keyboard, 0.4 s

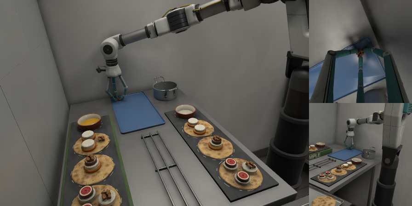R -244 483 1035, -3 100 7, 65 -4 76, 22, tips 0 -17 200, 15 9 200, -16 10 199. Base. Camera 499, -3 45 89, 100 7 0

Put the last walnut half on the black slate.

> d1 r18 s1 x15 thumb 0 4 -1 index -4 -2 -1 middle 3 -2 -1
